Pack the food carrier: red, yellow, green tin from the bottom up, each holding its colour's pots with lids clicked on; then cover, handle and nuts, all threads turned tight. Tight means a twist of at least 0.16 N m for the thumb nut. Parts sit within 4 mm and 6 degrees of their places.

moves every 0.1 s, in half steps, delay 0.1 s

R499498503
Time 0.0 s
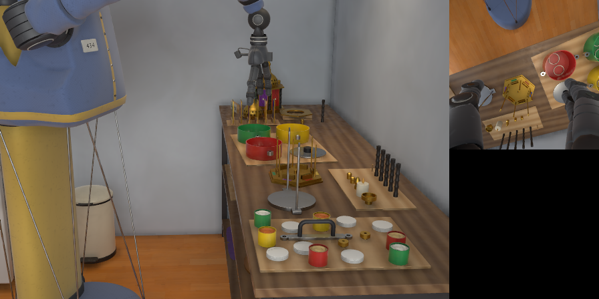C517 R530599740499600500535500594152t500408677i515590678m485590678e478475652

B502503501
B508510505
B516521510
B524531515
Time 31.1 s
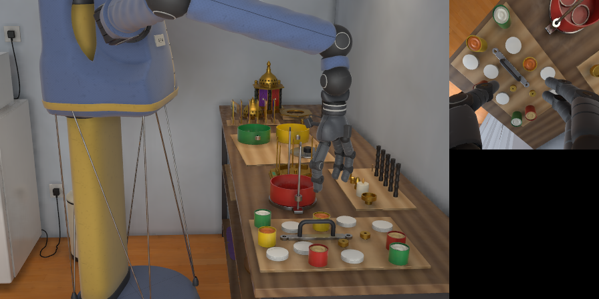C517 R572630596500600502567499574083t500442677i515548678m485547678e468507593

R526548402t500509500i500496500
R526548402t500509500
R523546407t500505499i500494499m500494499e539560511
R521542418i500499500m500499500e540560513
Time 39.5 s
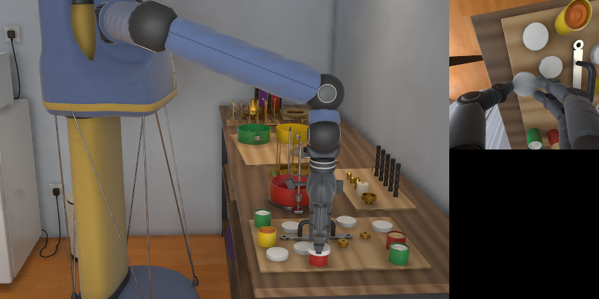C517 R557652560500600501518499598038t500469677i515530678m485530678e458525587

Rt500503500i500497500m500497500
Rt500504499i500496500m500496499
Rt500503499
R499502503t500505499i500496499m500495499
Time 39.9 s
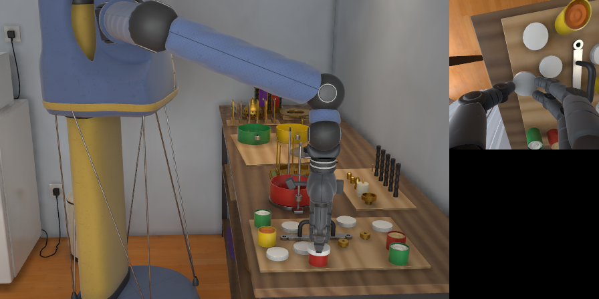C517 R557652560500600501518499598034t500472676i515528678m485528678e458525587

R499510503t500505499i500496499m500496499
R497518503t500499500i500499500m500501500
R496526501t500496501i500501501m500502501
R496532499i500501502m500503502
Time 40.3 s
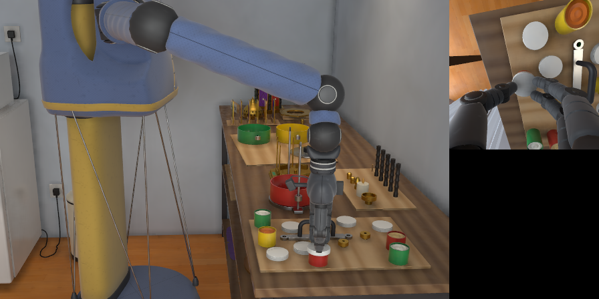C517 R557653560501600501518499598027t500475675i515525676m485524676e459526587

R495536497t500500501i500503502m500503502e519510507
R495538497t500503500i500500502m500500502e514512504
Rt500506499i500498501m500498501
R495528497
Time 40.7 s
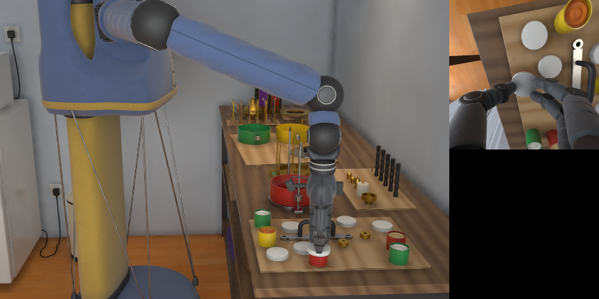C517 R557653561501600502518498598027t500474675i515524676m485523676e460525588

R495512497t500506499
R496498499
R496488501
R495484504t500504499i500498500
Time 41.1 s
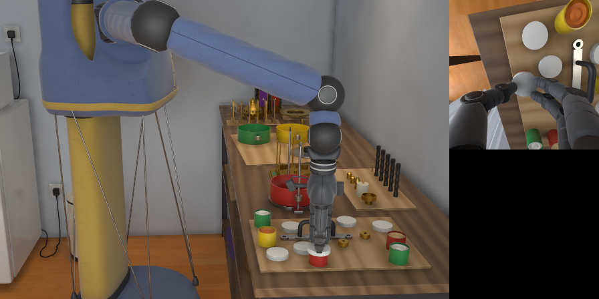C517 R558652560500600502518498598026t500476676i515525676m485524677e460525587

R495484506t500501500i500501500m500500501
Rt500497501i500503501m500503501
Rt500489502i500509502m500510501
Rt500481501i500516501m500517500
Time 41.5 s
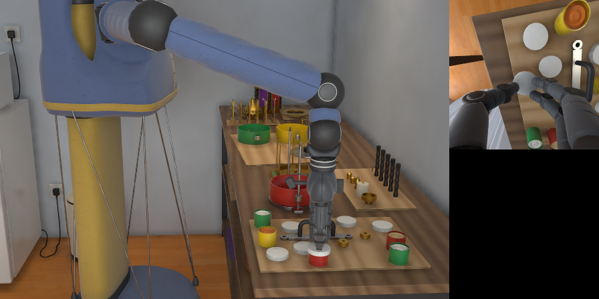C517 R557651560500600501518499598024t500477675i515525677m485523678e458524587

Rt500480501i500516501m500517501
R499498503m500512500
Rt500494500
hold
